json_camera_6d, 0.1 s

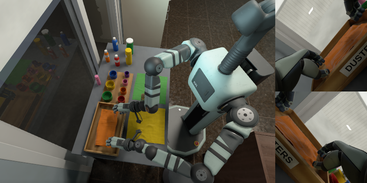R -125 135 984, -45 41 80, -89 -29 -35, 25, tips 12 20 105, 18 58 106, 3 58 105, -11 58 102. L -145 295 894, -44 37 82, 88 36 31, 23, tips 13 -22 104, 18 -57 105, 3 -58 105, -10 -58 102. Base. Camera 971, 1 -50 -87
{"right": {"position": [-0.125, 0.135, 0.984], "rotation": [-0.088, 0.866, -0.492, -0.890, -0.290, -0.351], "gripper": 0.025, "thumb": [0.012, 0.020, 0.105], "index": [0.018, 0.058, 0.106], "middle": [0.003, 0.058, 0.105], "ring": [-0.011, 0.058, 0.102]}, "left": {"position": [-0.145, 0.295, 0.894], "rotation": [0.179, -0.854, 0.488, 0.880, 0.361, 0.309], "gripper": 0.023, "thumb": [0.013, -0.022, 0.104], "index": [0.018, -0.057, 0.105], "middle": [0.003, -0.058, 0.105], "ring": [-0.010, -0.058, 0.102]}, "base": [0.000, 0.000, 0.000]}

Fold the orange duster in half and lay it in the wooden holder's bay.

{"right": {"position": [-0.116, 0.123, 0.961], "rotation": [-0.087, 0.868, -0.490, -0.920, -0.259, -0.295], "gripper": 0.025, "thumb": [0.012, 0.020, 0.105], "index": [0.018, 0.058, 0.106], "middle": [0.003, 0.058, 0.105], "ring": [-0.011, 0.058, 0.102]}, "left": {"position": [-0.136, 0.283, 0.870], "rotation": [0.178, -0.855, 0.487, 0.907, 0.334, 0.255], "gripper": 0.026, "thumb": [0.013, -0.019, 0.104], "index": [0.018, -0.057, 0.105], "middle": [0.004, -0.058, 0.105], "ring": [-0.010, -0.058, 0.102]}, "base": [0.000, 0.000, 0.000]}
